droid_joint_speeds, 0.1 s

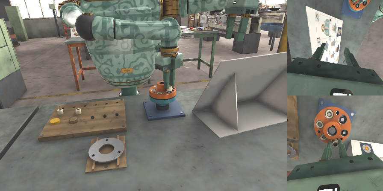R joints 86 -17 -95 72 -130 103 26, 366 165 115, 1 0 -100, -52 85 0, 21. L joints 105 74 -83 106 147 -127 -10, 412 387 297, 2 -9 -100, -100 -2 -2, 60. Torso joints 398. Base. Camera 1065 0 408, -90 8 -43, 11 99 -5

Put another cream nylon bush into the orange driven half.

[-0.04, 0.00, -0.02, 0.00, -0.02, -0.03, 0.02, 1.00, 0.00, 0.00, 0.00, 0.00, 0.00, 0.00, 0.00, 0.45, 0.000, 0.000, 0.000, 0.00]
